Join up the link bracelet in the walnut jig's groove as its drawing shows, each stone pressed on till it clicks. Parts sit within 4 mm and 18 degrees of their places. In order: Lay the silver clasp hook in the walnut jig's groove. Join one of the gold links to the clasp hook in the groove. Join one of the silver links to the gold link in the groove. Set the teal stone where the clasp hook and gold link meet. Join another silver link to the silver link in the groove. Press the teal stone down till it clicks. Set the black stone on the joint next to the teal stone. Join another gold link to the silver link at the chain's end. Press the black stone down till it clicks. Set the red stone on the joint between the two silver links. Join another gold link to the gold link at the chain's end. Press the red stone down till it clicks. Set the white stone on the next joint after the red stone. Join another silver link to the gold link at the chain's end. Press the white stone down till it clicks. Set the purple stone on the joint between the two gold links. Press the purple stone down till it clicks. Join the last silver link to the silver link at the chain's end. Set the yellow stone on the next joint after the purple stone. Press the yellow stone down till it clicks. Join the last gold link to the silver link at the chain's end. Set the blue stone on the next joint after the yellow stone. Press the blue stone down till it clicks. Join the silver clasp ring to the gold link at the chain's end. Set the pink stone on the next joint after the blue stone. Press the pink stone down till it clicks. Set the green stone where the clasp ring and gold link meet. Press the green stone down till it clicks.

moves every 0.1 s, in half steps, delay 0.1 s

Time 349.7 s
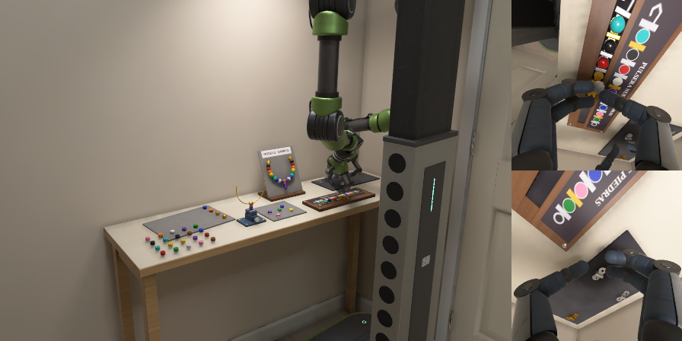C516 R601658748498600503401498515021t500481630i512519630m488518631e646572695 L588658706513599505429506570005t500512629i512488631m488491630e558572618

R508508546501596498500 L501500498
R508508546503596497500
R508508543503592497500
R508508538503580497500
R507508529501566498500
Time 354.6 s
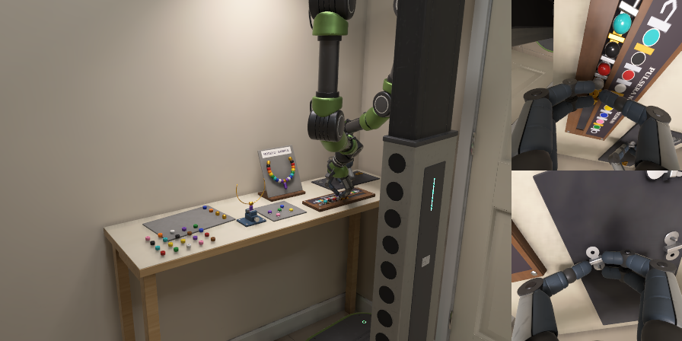C516 R603668761504600503458498591012t500485628i512515630m488513630e635570712 L588663706513599505429506570003t500510629i512490631m488491631e559572620

R500474497t500501500i500498499 L500502500t500497500i500502500m500502500
R500472497m500499500 L501506498t500498499i500502499m500502499
R500476497 L500512497t500497498i500502498m500503498
R501482498i500497499 L500518497i500502499
Rt500502499 L500522497m500502499
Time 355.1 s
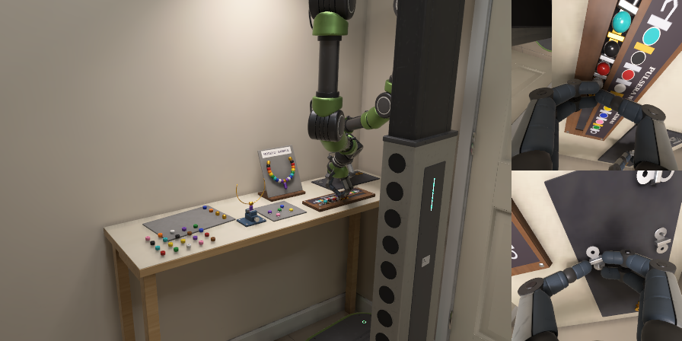C516 R603663761504600503458498591012t500485629i512515630m488512630e637570710 L588664706513599505429506570000t500506629i512495629m488495630e559572620

L499526494
L498528493
L499532492
L499532492
L499532492
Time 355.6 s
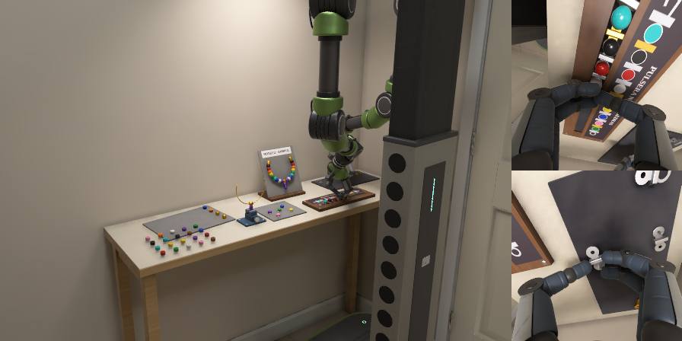C516 R603662761504600503458498591011t500485629i512515630m488512630e637570710 L588665707513599506429505570000t500505626i512495625m488496630e560572622

hold
hold
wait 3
R499500502
hold
hold
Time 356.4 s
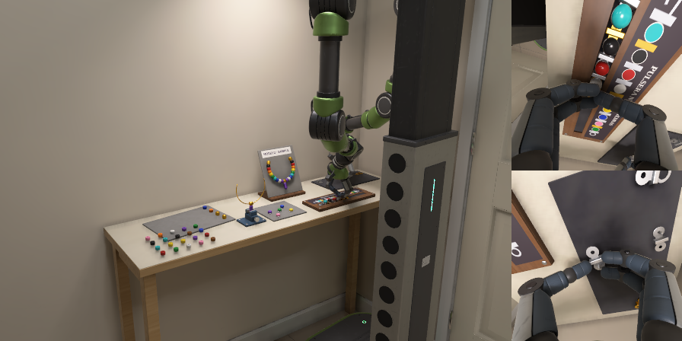C516 R603662761504600504458498591011t500485629i512515630m488512630e637570710 L588665707513599506429505570000t500505625i512495624m488496630e560572622

R500498503
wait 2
R500500500 L498524490
L498518490
L498508490
L498498490
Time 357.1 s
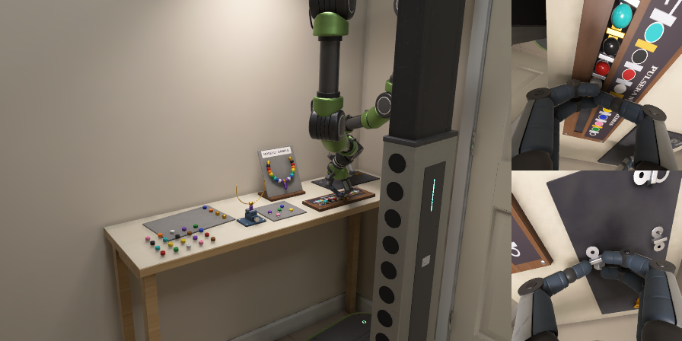C516 R603662762504600504458498591011t500485629i512515630m488512630e637570710 L588665707513599505429505570000t500505626i512495625m488496630e560572622

L498490490
L498484490t500499501i500500503
L498484493t500503501i500496502m500497500
R501498496 L500486497t500509501i500491501m500491500
R502492491502502501500 L497488497501496498500t500513501i500487501m500487500
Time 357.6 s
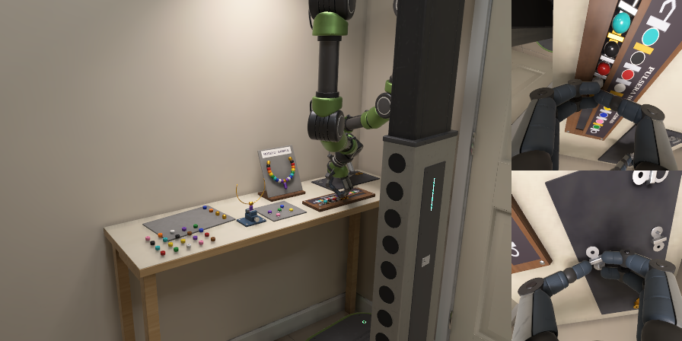C516 R603662762504600503458499591011t500485629i512515630m488512630e637570710 L588663706513599505429506570000t500506628i512495629m488495630e559572620

R501486483503502503500 L494490495501490498500m500489501
R502480457503504503500 L481490489501476498500
R499480429503508503500 L466490482501458498500
R502484392502512501500 L445488472503436497500t500501500
R501488365502516501500 L432488466504420498500
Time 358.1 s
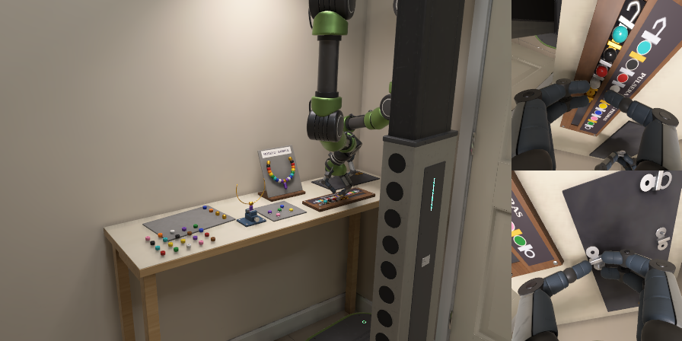C516 R603659754502600505461496592011t500485629i512515630m488512630e643572699 L584660704513599508418506556019t500519629i512482630m488482631e557571616

R501496349500516500500 L424488463505410497500
R501504349497518500500 L420490462505404497500
R502512366497516500500 L420490462505402497500
R502518392497512500500 L420492462506402499500
R502522429497508500500 L420494462504404501500
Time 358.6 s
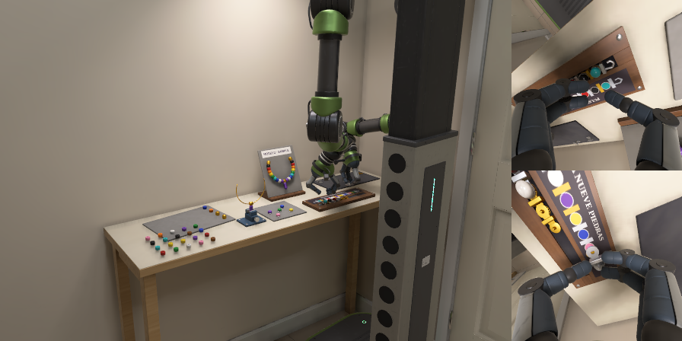C516 R603659725504600505472496596011t500485629i512515630m488512630e656571686 L568658697508598519400508498020t500519629i512482630m488482631e557571611

R501522459496506499500 L420496465504404501500
L420498465506402502500
L420498465506402502500
L420500462505402504500
R501500498 L421500463505402504500
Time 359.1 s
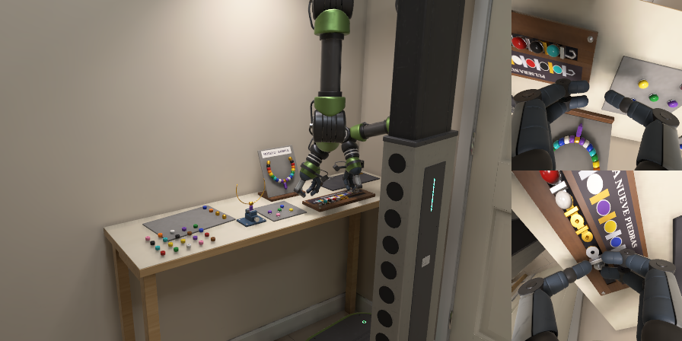C516 R603662716505600503476498597011t500485629i512515630m488512630e660570685 L550657689492597523428510431020t500519629i512482630m488482631e560570608

L420502465503402505500
L422504466502402507500
L420506467502404507500
L420508465502404507500
L420508467502404507500
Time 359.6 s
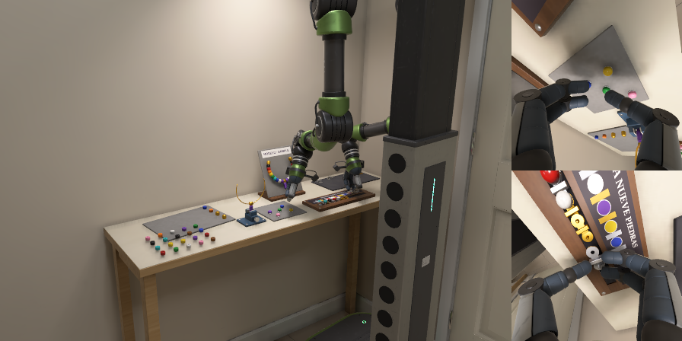C516 R603662716505600503476498597011t500485629i512515630m488512630e660570685 L532657681474596513493511401020t500519629i512482630m488482631e564571613

L423508467499408507500
L432508472499420507500
L444508477498434506500
L464510483499456504500
R501500498 L479508490499474502500
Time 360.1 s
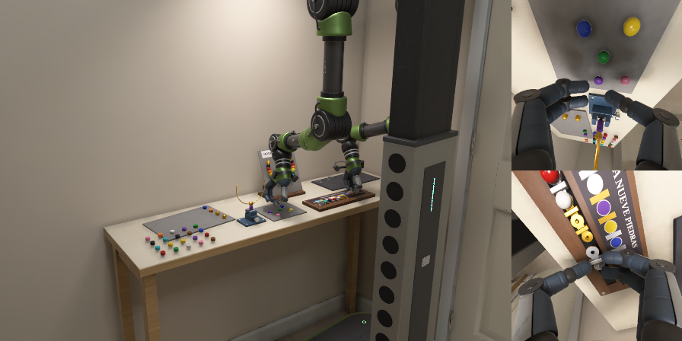C516 R603662716505600503476498597011t500485629i512515630m488512630e660570685 L515660674468594492558513419020t500519629i512482630m488482631e562572624

hold
hold
hold
hold
hold
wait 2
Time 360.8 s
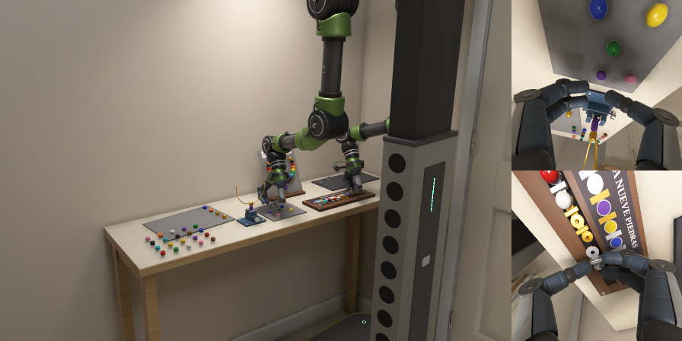C516 R603662716505600503476498597011t500485629i512515630m488512630e660570685 L513660673468594489564513424020t500519629i512482630m488482631e561572625

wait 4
R497502495 L501504498
R494506492500498500500 L503512497
R491510489 L503518497
R489512488 L503524497502500501500
R488512490502498501500 L501524498
R491512492 L501524498
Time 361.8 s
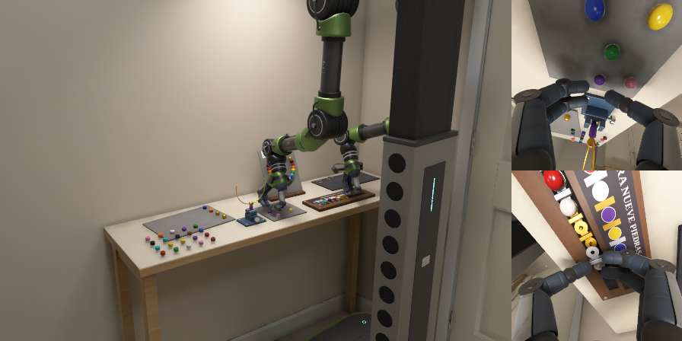C516 R602664714505600503475498597011t500485629i512515630m488512630e659571686 L514664673468594489564513424020t500519629i512482630m488482631e561572626

R497512495 L501518498
R500510497 L500512500
R501508498
hold
R501502498 L501500498
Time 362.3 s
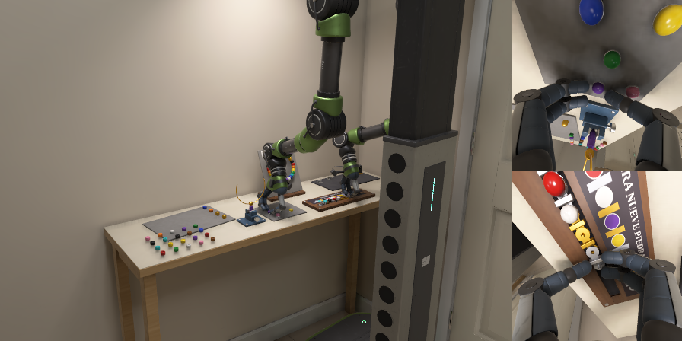C516 R601667713504600503474498597011t500485629i512515630m488512630e658571688 L513667673468594489563513424020t500519629i512482630m488482631e560572627

hold
hold
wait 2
Rt500501500i500498499 Lt500495500i500505500m500505500
Rt500499500i500499500
Rt500498500i500502500m500502500 Lt500495500i500505500m500505500
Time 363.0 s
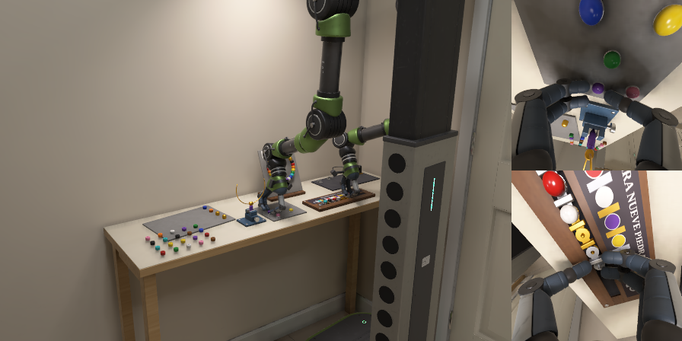C516 R601667713504600503474498597011t500485629i512515630m488512630e658571688 L513667673468594489563513424015t500517630i512484630m488484631e560572627

Rt500497500i500503500m500503500 Lt500495500i500505500m500505500
Rt500497500i500503500m500504500 Lt500498499i500501499m500502499
R501500498 Lt500498498i500501499
Lt500497498i500503499m500502499
Rt500499500
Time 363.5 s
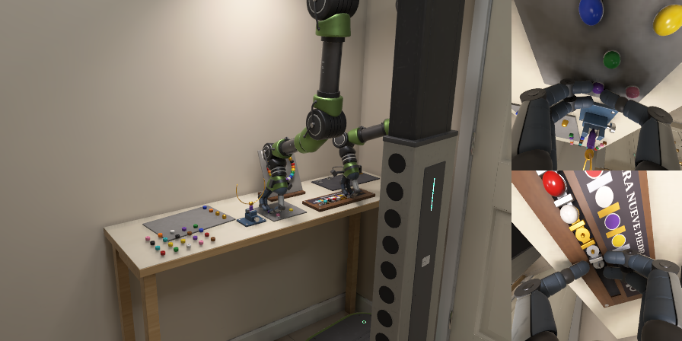C516 R601667713504600503474498597018t500482629i512518631m488516630e658571688 L513667673468594489563513424007t500512629i512487630m488489630e560572627

hold
Rt500499500 Li500503499
R501498498
R501494498 Lt500499500
R501490498m500501500
R501484498t500500501m500502501
R501480498 L501498498
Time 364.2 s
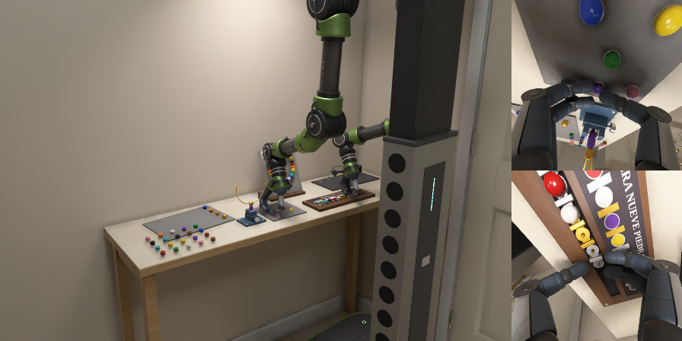C516 R601666713504600503474498597019t500481629i512518631m488516630e659571687 L513667673468594489563513424005t500512629i512488631m488491630e560572627

R501478498 L501494498
R501480498 L501486498
R501484498m500501500 L501480498i500503498
R501488498 L501476498
L501474498
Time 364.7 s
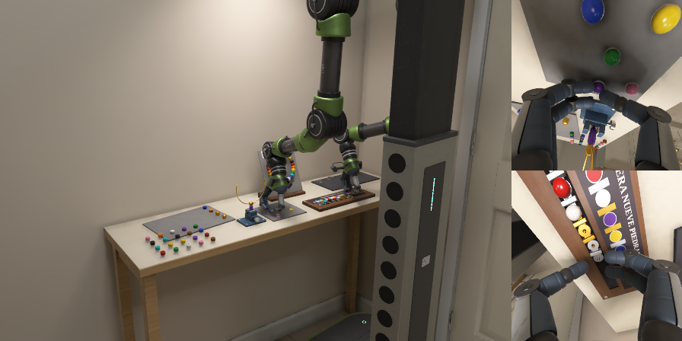C516 R601662713504600503474498597020t500481629i512518631m488518631e660570686 L513665673468594489563513424005t500512629i512488631m488491630e560572627

L501476498
L501480498
L501486498
hold
hold
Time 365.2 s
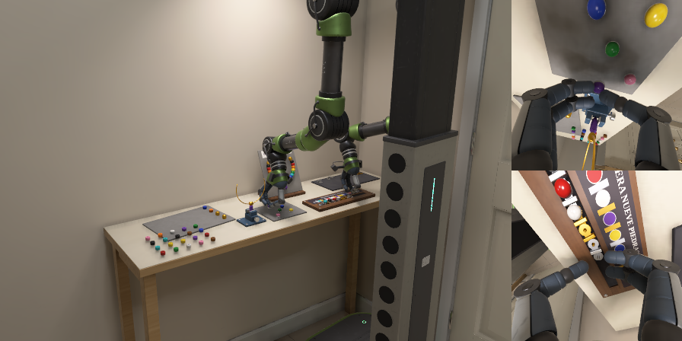C516 R601661713504600503474498597021t500481629i512518631m488519631e661570686 L514661673468594489563513424005t500512629i512488630m488491630e561572625

hold
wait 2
R500494503502496501500 L503496500500504500500
R500490513502492501500 L509492502500510500500
R496486533504478501500 L525488508500524500500
R491484558507462498500 L541488513500542500500
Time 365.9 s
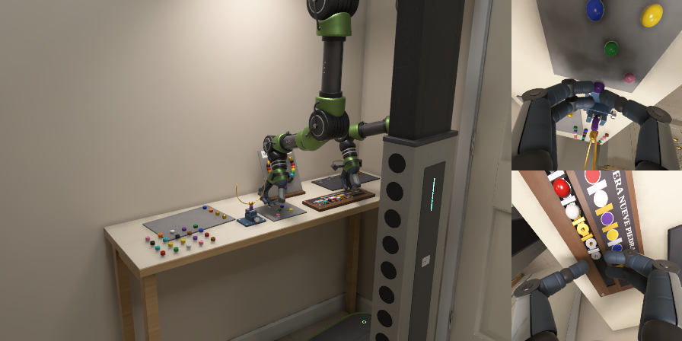C516 R601660715504600504471497596021t500481629i512518631m488519631e660570686 L514660674467594491561513422005t500512629i512488630m488491630e562572624

R487484588512442495500 L560488522500564500500
R484486612513428490500 L575486529500580500500
R482488628516418490500 L584486534500590500500
R481490632516414490500 L588486535500596500500
R482492634518412491500 L588488535500598500500
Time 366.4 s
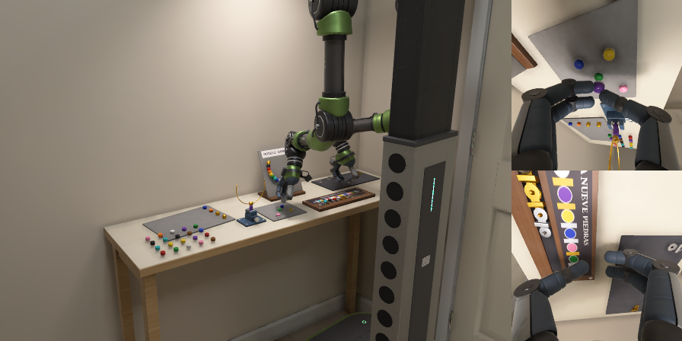C516 R597658737503599514430492571021t500481629i512518631m488519631e650572692 L529657680467594508512513402005t500512629i512488630m488491630e564571616

R482496634518412494500 L590490533500598500500
R484500635518412494500 L588492535501598498500
R482504636518412497500 L588492535501598498500
R482506636518412500500 L587494536501598498500
R485510631516414503500 L587496536500596500500
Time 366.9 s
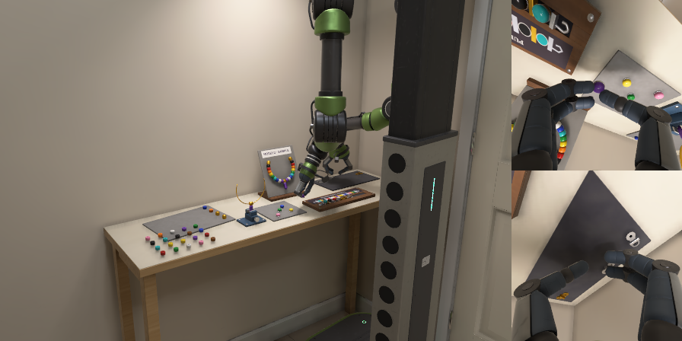C516 R592658767492597525401489512021t500481629i512518631m488519631e640571701 L548655689481594529442513420005t500512629i512488630m488491630e560570607

R489512613513424503500 L586498538500596500500
R490512593510438503500 L586500538500596500500
R493512562509460502500 L586500538501598498500
R496512536506476502500 L587502536501598498500
L587504536501598498500
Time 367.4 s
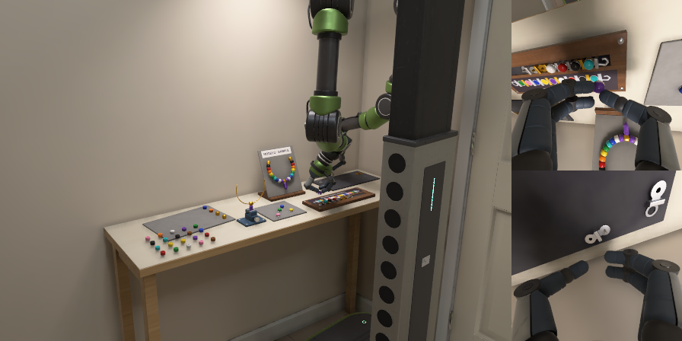C516 R590660788478594525407488465021t500481629i512518631m488519631e636570707 L568655698506594533403513480005t500512629i512488630m488491630e555570606

L586504538501598498500
L584506539501596498500
L582506540501592498500
L573506535500580500500
L558506528502566501500
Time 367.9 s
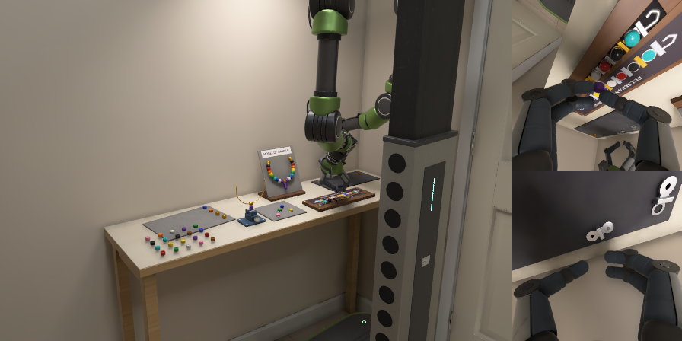C516 R589661789477594525408488462021t500481629i512518631m488519631e636570708 L588657707528594519417513555005t500512629i512488630m488491630e556571612

L538508516502544501500
L522508508501526498500
L510506501
hold
hold
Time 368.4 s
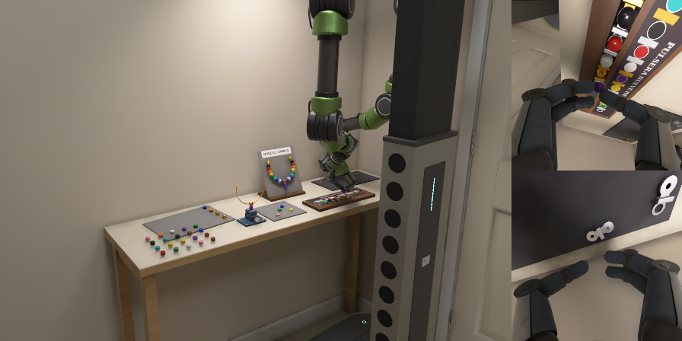C516 R589661789477594525408488462021t500481629i512518631m488519631e636570708 L593658709531594513431513571005t500512629i512488630m488491630e557571615

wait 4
R500504500 L501504498
R499510502 L501508498
R500518503 L500514500
R500522503 L498518499
R500524500 L498520499
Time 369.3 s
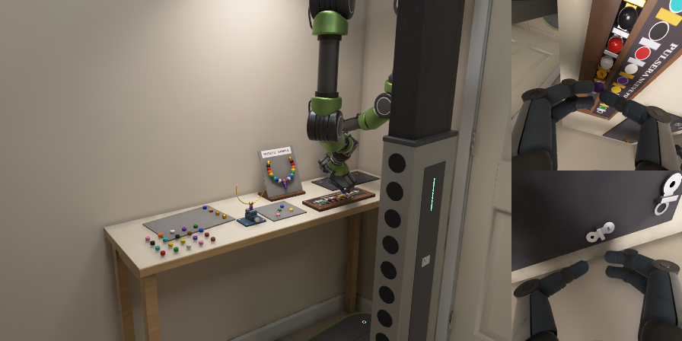C516 R589663790477594525408488462021t500481629i512518631m488519631e635570710 L593660709532594513431513571005t500512629i512488630m488491630e558571616

R501522498 L500518497
R501518498 L501514498
R501512498 L501510498
R503506497 L500508497
L500506497
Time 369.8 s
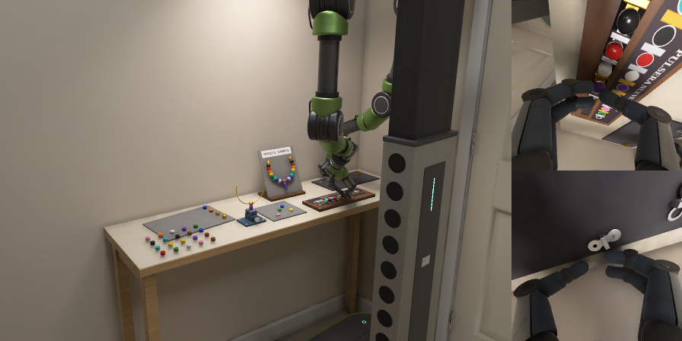C516 R589668790477594525408488462021t500481629i512518631m488519631e633569712 L593663709532594513430513571005t500512629i512488630m488491630e558572617

R505500494 L500504497
R508500491 L501504498i500503498
R510498488t500499500 Lt500499500
R510498488
R510498488
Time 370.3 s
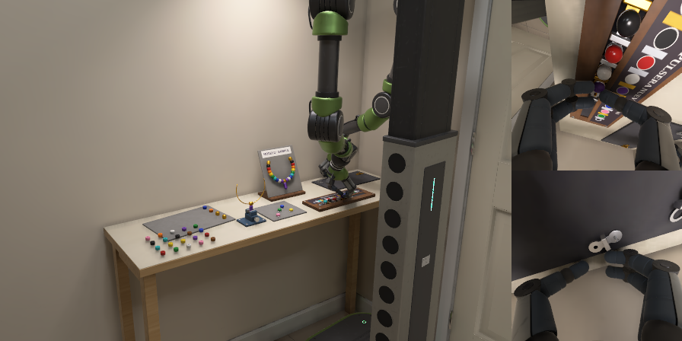C516 R590668789477594525408488462020t500481629i512518631m488519631e634570711 L593664709532594513430513571005t500512629i512489630m488491630e558572618

R508498491 Li500502499
R508500491
R505500491
R501496496
R498492499
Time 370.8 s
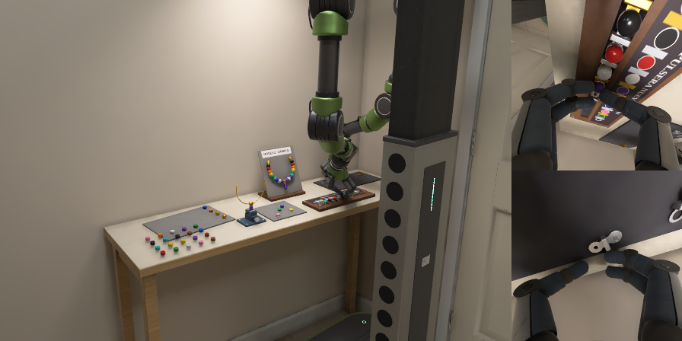C516 R592668787477594525408488462021t500481629i512518631m488519631e636570708 L593664709532594513430513571005t500512629i512488630m488491630e558572618

R497484503t500499501
R497478503
R499472502
R498470499t500501500
R498474499
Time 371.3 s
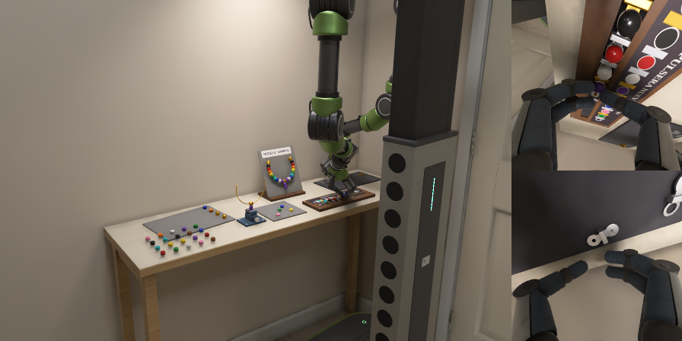C516 R591665788477594525408488462022t500480630i512518631m488519631e636570708 L593664709532594513430513571005t500512629i512488630m488491630e558572618

R501482498
R501490498
hold
hold
hold
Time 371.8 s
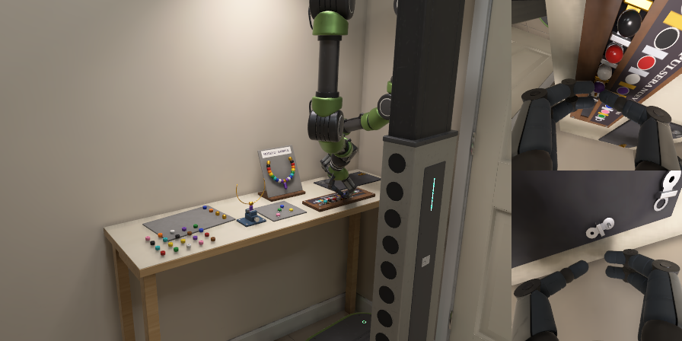C516 R591661788477594525408488462021t500481630i512518631m488519631e638571706 L593664709532594513430513571005t500512629i512488630m488491630e558572618

hold
R500496497500496500500 Li500501499
R500494497500490500500 Lt500501500i500501500
R499494494497476497500 Lt500502500i500498500m500498500
R501494490495458493500 Lt500503500i500497500m500497500
R500494487493436489500 L501496498499500504500t500503500m500497500
R500494484493420486500 L500492500498500509500i500499500
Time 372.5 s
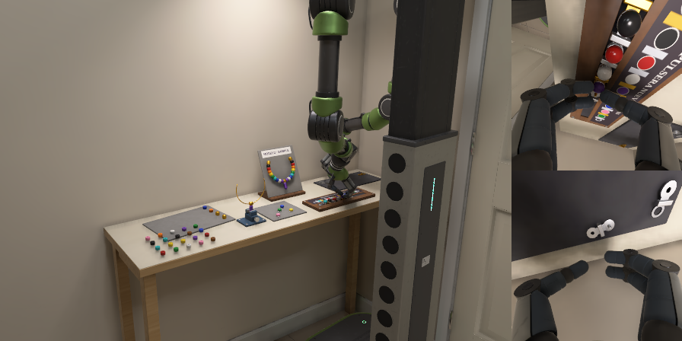C516 R591661787476595520414488451021t500481630i512518631m488519631e639571705 L593665709532594513430513571008t500513629i512487630m488489630e558572618

R500496482494410485500 L502490501495500512500m500498500
R500496482496404483500 L502490501494500513500t500496501i500504501m500503501
R500500479500402482500 L502492501494500513500m500504501
R500502479503402481500 L500496500495500512500t500495500i500505500
R500504479504402483500 Lt500495500i500505500m500505500
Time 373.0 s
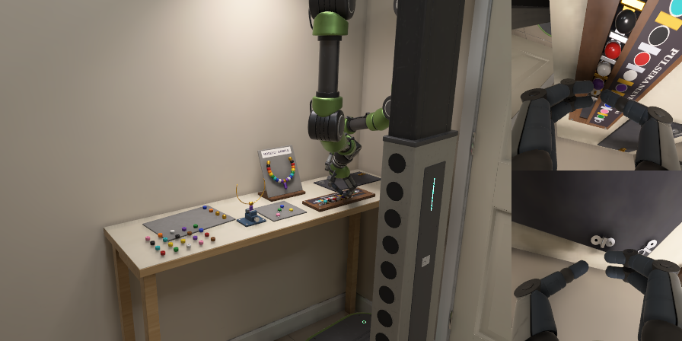C516 R591660782482598499469493405021t500481630i512518631m488519631e642572701 L593663710523597510429510570005t500512630i512489631m488490631e559572621

R498504480507406482500 Lt500495500i500505500m500505500
R500504482507418485500 L501502498t500495500i500505500
R500506484507434488500 L501506498t500498498i500501499m500501499
R501506490505456494500 L501514498i500501499m500500499
R501506493503474497500 L500520497t500497498i500502499m500502499
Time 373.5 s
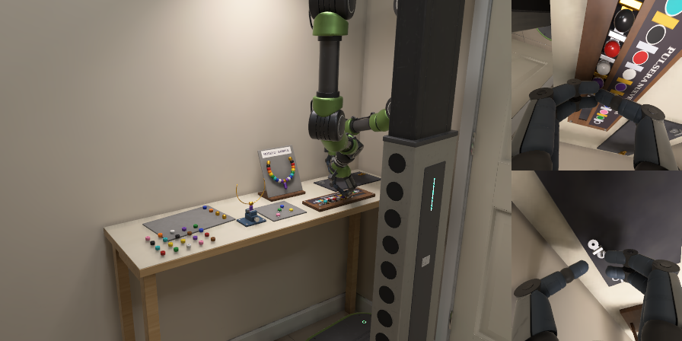C516 R591661779494600496526497404021t500481630i512518631m488519631e644572699 L593663710521597509429509570000t500506629i512495630m488495631e560572621

L500524497i500501501
L499528494
L499530494
L501534493
L501534493
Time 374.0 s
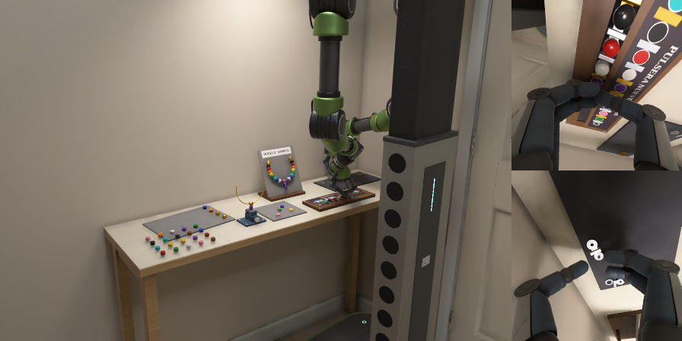C516 R591662778496600496537498407021t500481630i512518631m488519631e644572699 L593665710521597510429508570000t500505626i512494626m488496630e560572623

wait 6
R500500503
hold
hold
hold
hold
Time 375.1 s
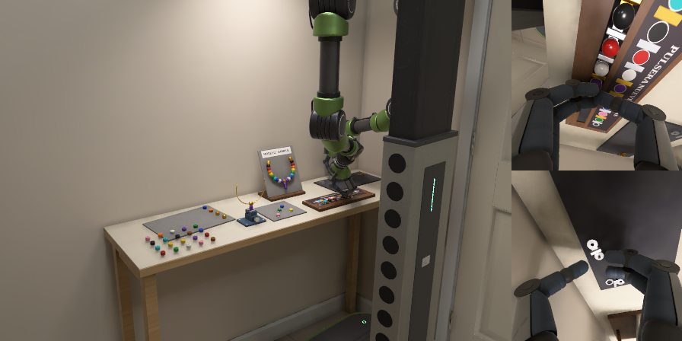C516 R591662778496600496537498407021t500481630i512518631m488519631e644572699 L593665711520597510429508570000t500505626i512494625m488496630e560572623

hold
R502504501 L501528490
R502510501 L501520490
R502518501 L501510490
R502522501 L499500492
R500524500 L499492492
R500522497 L498486493
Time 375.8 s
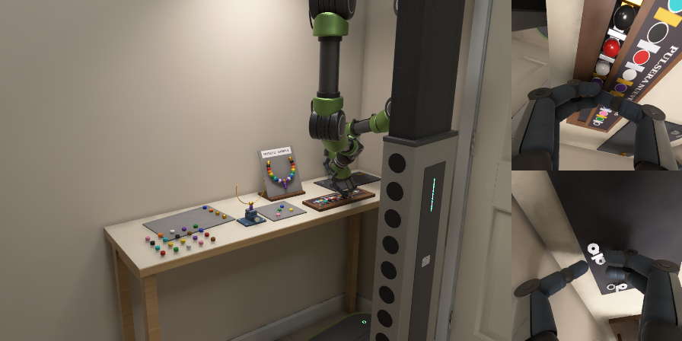C516 R591666779496600496537498407021t500481630i512518631m488519631e643572700 L593664710521597509429509570000t500506628i512496628m488496630e560572622

R500516497 L499486494500500500500t500502500i500497502m500498500
R501512496 L500486497t500509501i500491501m500491500
L497486495t500513501i500487501m500487500
L486484491t500511501
L463482479499502502500
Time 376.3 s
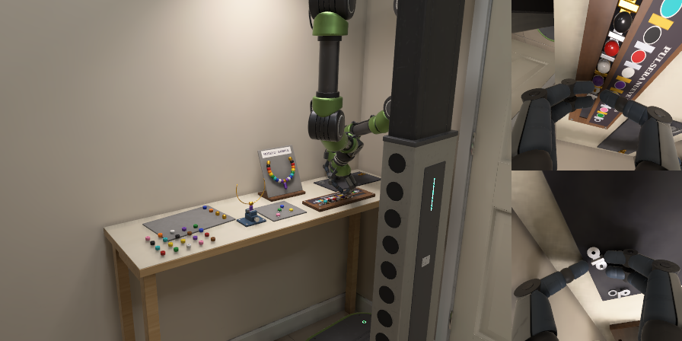C516 R591668779496600496537498407021t500481630i512518631m488519631e642572701 L593661709521597509429509570011t500515629i512486630m488487630e559572621

L436482465497504503500
Rt500499500 L403482448499504504500
L376484433499506504500
L360490424499506507500
L354494422499506507500
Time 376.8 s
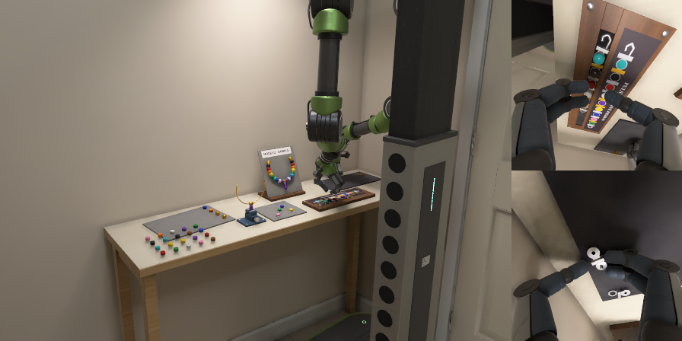C516 R591669778496600496537498407021t500480629i512518631m488519631e642572701 L574657700519598507431508572019t500519630i512482630m488482630e556570607

L355500423499506507500
L360506424499506507500
L378512434499504507500
L399516447499504507500
L433518465
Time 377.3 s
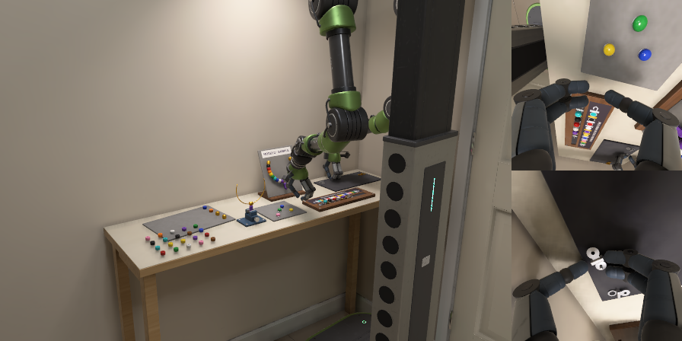C516 R591668778496600496537498407021t500480629i512518631m488519631e642572701 L544658684515599505434506575019t500519630i512482630m488482630e570566593

L460516479499502504500
L482512490
hold
hold
Rt500500501
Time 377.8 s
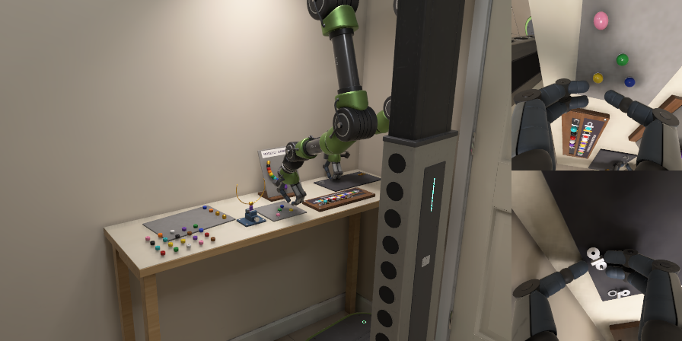C516 R591669778496600496537498407021t500480629i512518631m488519631e642572701 L537661680513599504435505576019t500519630i512482630m488482630e576566596

hold
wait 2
R501502498t500505500i500495500m500495500
R501504498
Rm500495500
Rt500502499i500499499m500499499
